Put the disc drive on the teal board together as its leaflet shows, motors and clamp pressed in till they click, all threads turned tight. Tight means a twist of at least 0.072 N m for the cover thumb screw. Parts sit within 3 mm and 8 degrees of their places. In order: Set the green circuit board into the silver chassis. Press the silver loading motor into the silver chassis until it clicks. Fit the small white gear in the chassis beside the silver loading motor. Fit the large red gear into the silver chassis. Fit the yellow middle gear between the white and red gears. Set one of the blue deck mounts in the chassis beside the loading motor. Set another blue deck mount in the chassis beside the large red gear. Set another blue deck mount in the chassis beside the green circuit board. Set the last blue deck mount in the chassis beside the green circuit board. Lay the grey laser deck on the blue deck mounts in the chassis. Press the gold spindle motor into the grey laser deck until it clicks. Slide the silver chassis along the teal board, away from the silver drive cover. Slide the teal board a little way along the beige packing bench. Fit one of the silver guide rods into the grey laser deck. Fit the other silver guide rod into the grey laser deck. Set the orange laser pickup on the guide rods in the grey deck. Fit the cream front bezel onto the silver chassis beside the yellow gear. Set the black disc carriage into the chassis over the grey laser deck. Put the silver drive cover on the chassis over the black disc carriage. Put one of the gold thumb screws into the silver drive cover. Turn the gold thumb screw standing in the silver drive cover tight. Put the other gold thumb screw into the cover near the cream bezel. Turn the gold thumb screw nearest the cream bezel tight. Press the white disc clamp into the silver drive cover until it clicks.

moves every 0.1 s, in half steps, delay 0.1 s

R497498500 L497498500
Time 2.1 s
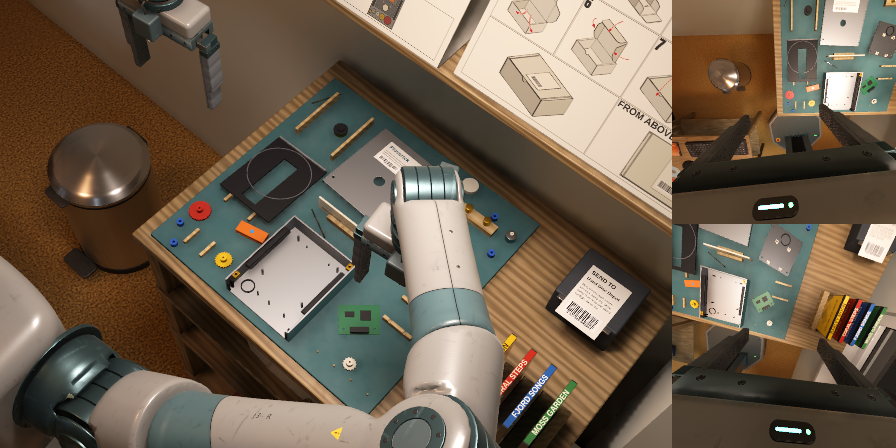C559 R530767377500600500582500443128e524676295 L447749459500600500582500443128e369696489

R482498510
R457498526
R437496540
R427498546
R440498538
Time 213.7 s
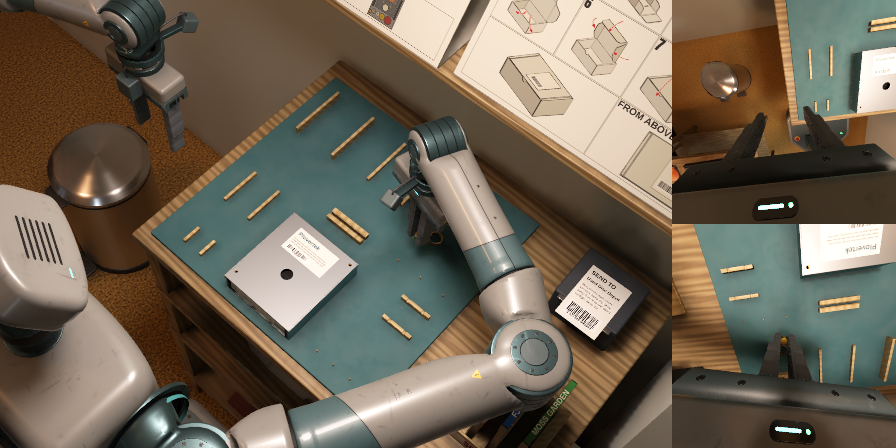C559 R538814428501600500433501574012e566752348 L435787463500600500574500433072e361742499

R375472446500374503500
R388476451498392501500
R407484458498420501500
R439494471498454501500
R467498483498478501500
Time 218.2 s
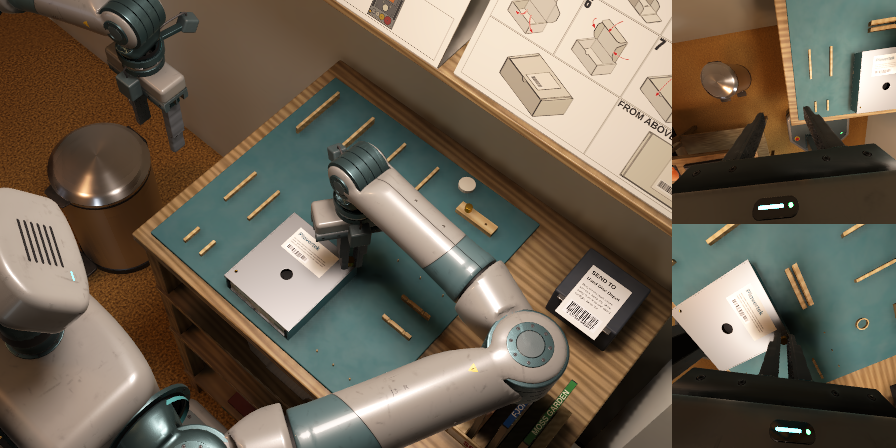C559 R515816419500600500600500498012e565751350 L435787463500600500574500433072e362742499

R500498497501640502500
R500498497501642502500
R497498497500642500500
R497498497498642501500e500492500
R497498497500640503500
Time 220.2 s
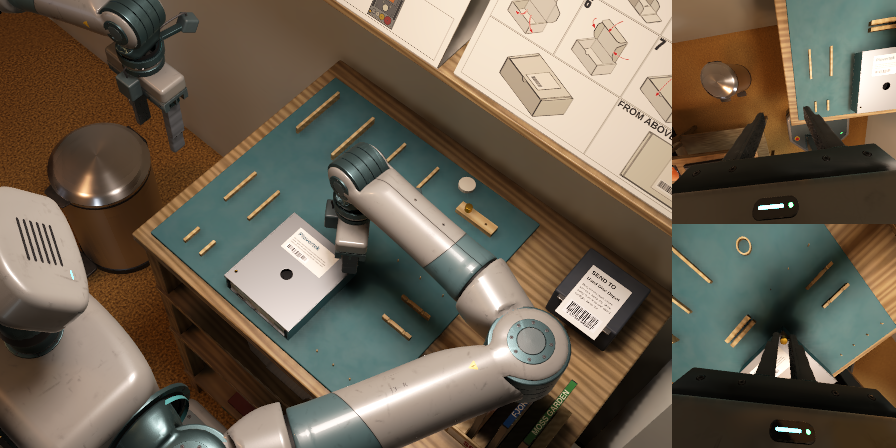C559 R514816419500600500509500400018e565749350 L435787463500600500574500433072e362742499

R500500497500358500500e502506499
R500498497502358499500
R499498498502358499500
R499498498502358499500
R499498498500358500500
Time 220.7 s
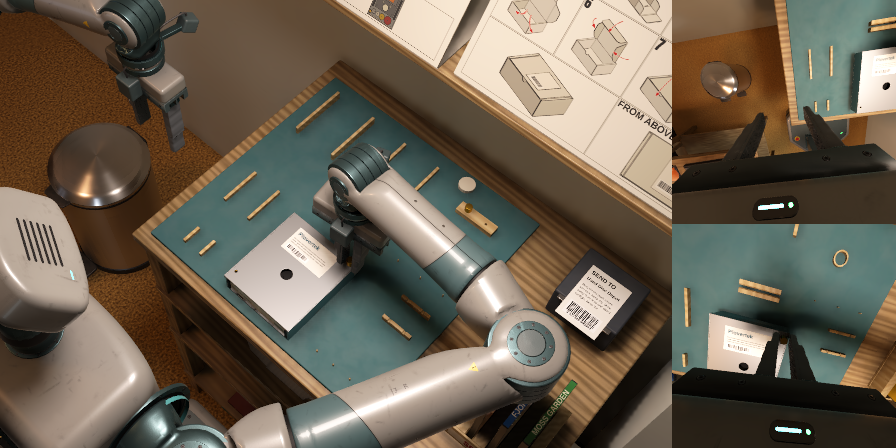C559 R515816418500600500591500459018e565751350 L435787463500600500574500433072e362742499

R500498497500358500500e498508504
R500498497500358500500
R499498498502358499500
R499498498502358499500e498504504
R499498498502358499500
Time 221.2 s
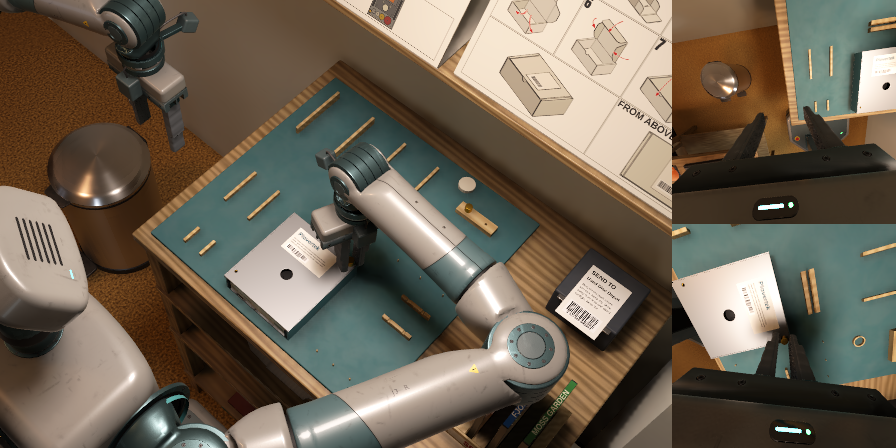C559 R514816418500600500580500560018e565752350 L435787463500600500574500433072e362742499

R502498499500360500500
R500500497500360500500
R502498499502358499500e500506500
R499498498502358499500
R499498498502358499500
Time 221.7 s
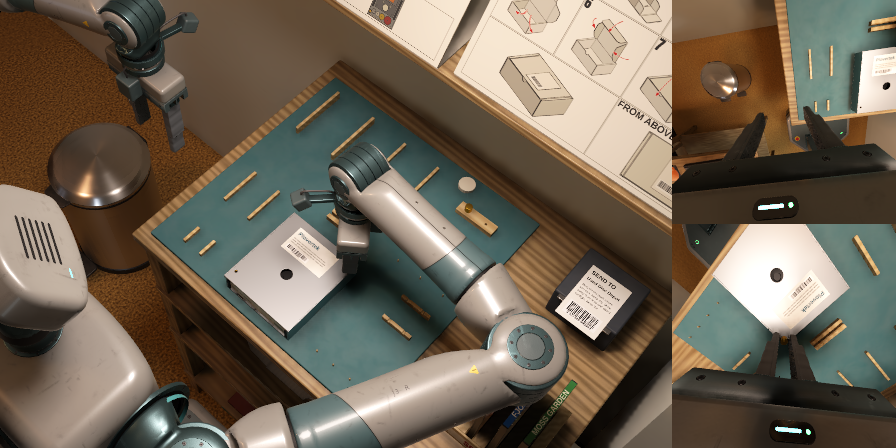C559 R515816419500600500487500599018e565753350 L435787463500600500574500433072e361742499

R499498498500358500500
R500500497500358500500e500504500
R500498497500358500500
R500498497502358499500
R499498498503358500500
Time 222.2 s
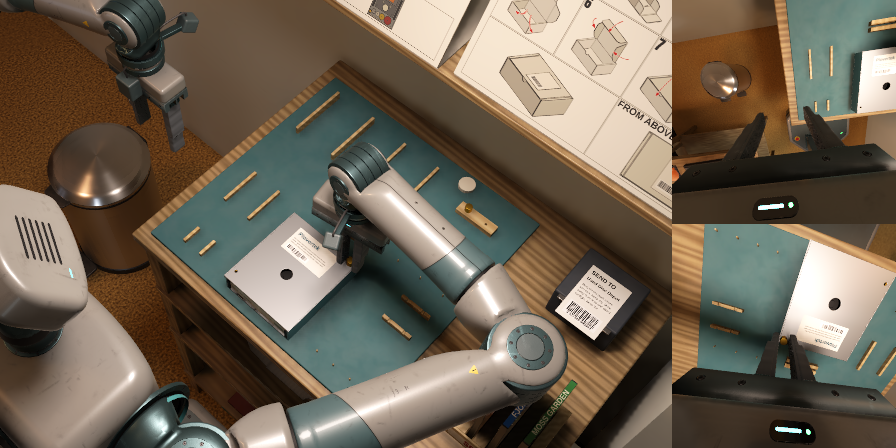C559 R515816418500600500407500537018e565754350 L435787463500600500574500433072e361742499

R499500498501366502500
R499500498500406500500
Re500496500
R499498498500484500500
hold
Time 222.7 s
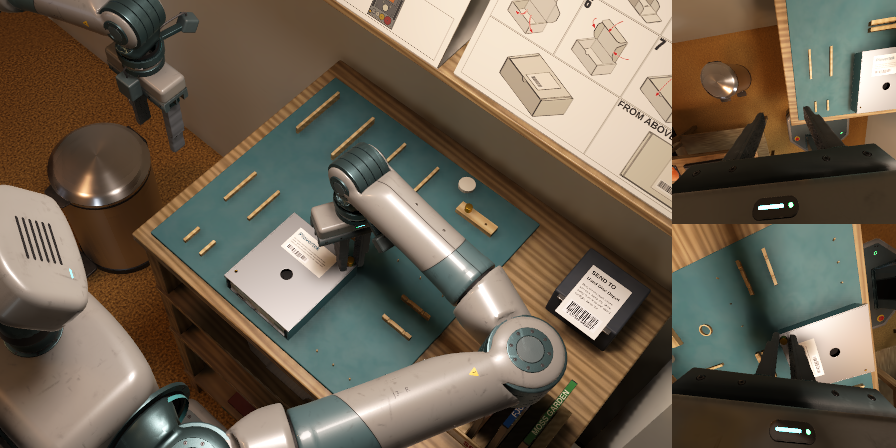C559 R514816419500600500406500466018e565755350 L435787463500600500574500433072e362742499

R500498497
hold
R500498497500500500482
hold
hold
hold
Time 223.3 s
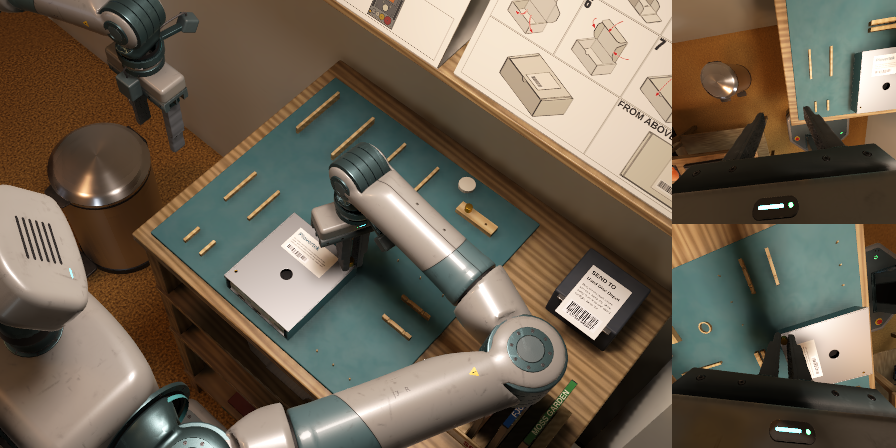C559 R515816419500600500406500465012e565755350 L435787463500600500574500433072e362742499

R499498498500508500500
R499498498500548500500
R499498498500592500500
R499498498500626500500e498494501
R499498498500638500500
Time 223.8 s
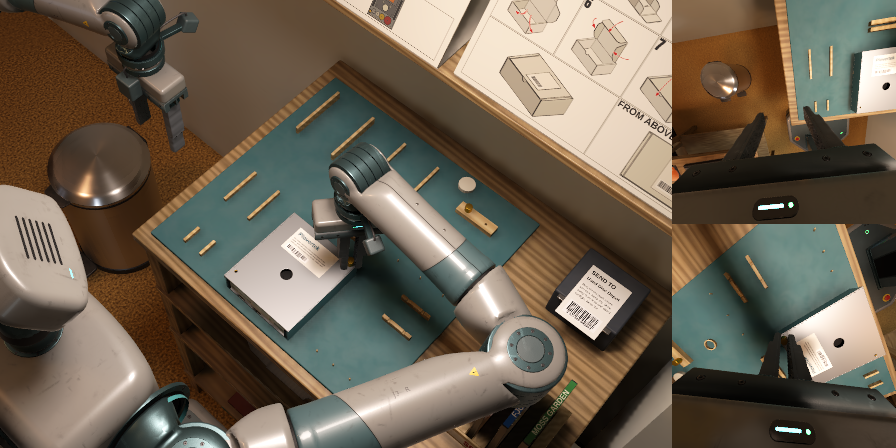C559 R515816419500600500400500507012e565754350 L435787463500600500574500433072e362742499

R499498498500642500500
R499498498500642500500
R499498498500642500500e498494504
R499498498498642501500
R499498498498642501500
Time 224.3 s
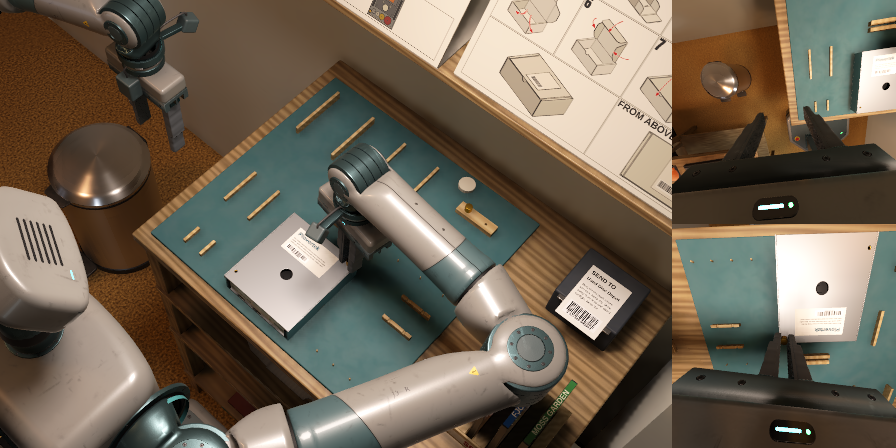C559 R515816419500600501458500591012e565753350 L435787463500600500574500433072e362742499

R499498498498642501500
R499498498498642501500e500494500
R499498498500642500500
R499498498500642500500
R499498498500640500500
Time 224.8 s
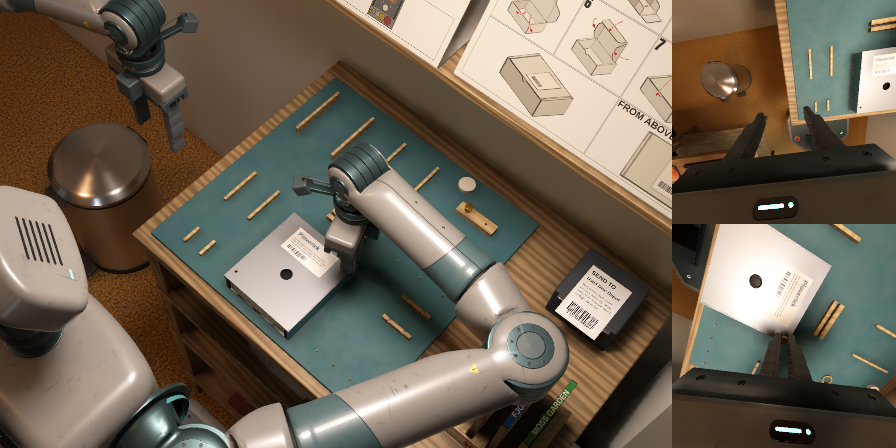C559 R515816419500600500558500581012e565752350 L435787463500600500574500433072e362742499

R499498498501642502500
R499498498500642503500e498494501
R499498498500642503500
R499496498498642501500
R499496498500642500500
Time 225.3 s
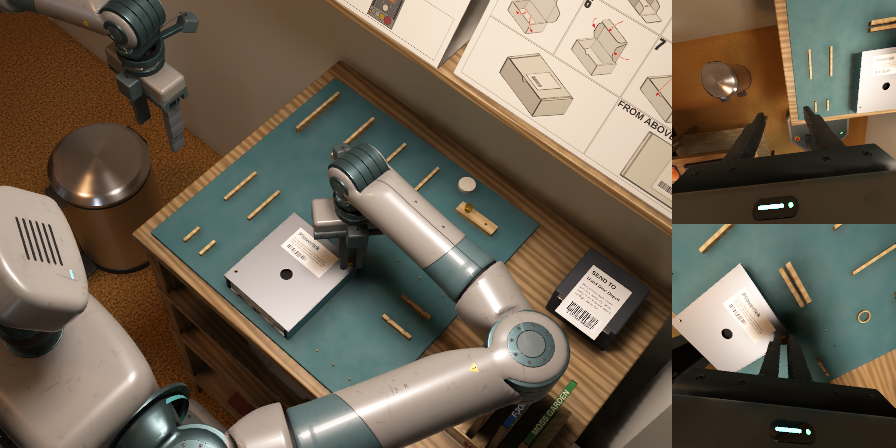C559 R515816419500600500599500489012e565751350 L435787463500600500574500433072e362742499

R499496498500642500500
R499496498500642500500e500492500
R499496498500642500500
R499496498501642502500
R499496498501642502500
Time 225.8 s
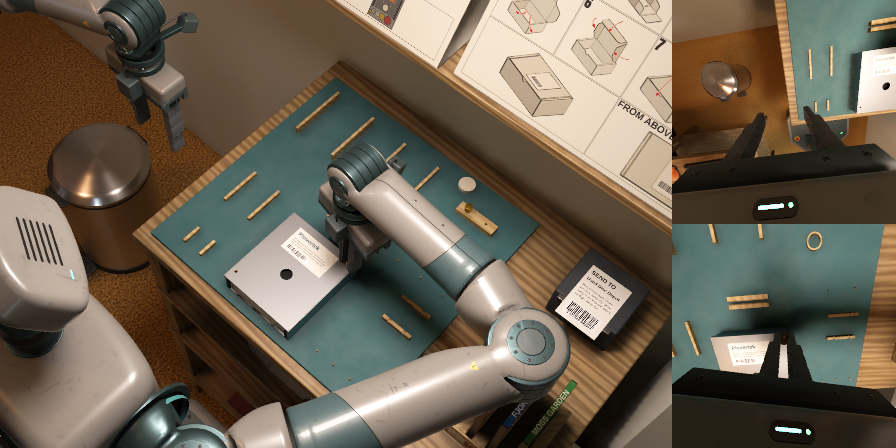C559 R515816419500600500539500408012e565750350 L435787463500600500574500433072e362742499

R500496497501642502500e500492497
R499496498501634502500
R499496498501594502500
hold
R499496498500516500500
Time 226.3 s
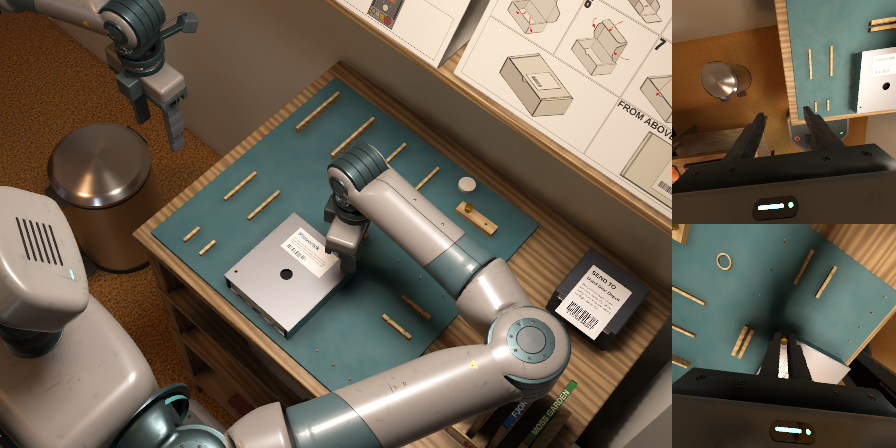C559 R515816419500600500458500409012e565748350 L435787463500600500574500433072e362742499

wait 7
R499494496
hold
hold
R499496498
hold
R499496498501500502510
R499496498501500502506
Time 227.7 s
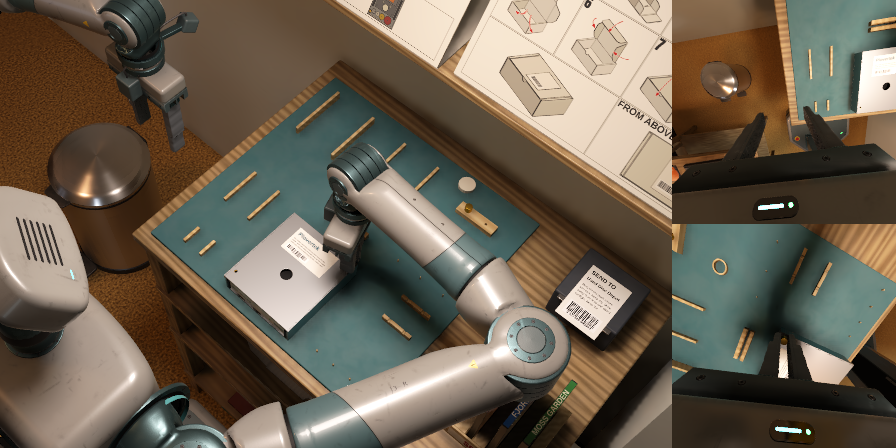C559 R515816418501600500457500410012e565748350 L435787463500600500574500433072e362742499

hold
hold
R500500497500474500500
R500498497500430500500
R500498497500388500500
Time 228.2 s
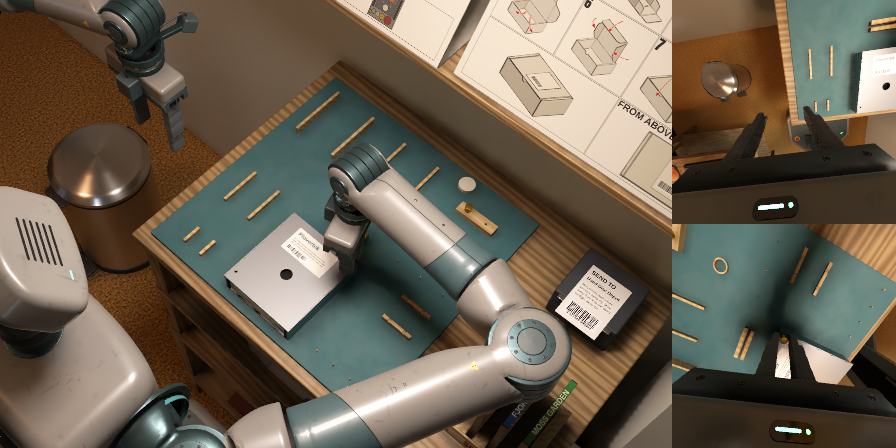C559 R515816419500600501464501407018e565749350 L435787463500600500574500433072e362742499

R499498498500366500500e500506503
R499500498502360499500
R499498498502358499500
R499498498502358499500
R500498497502358499500e497504505
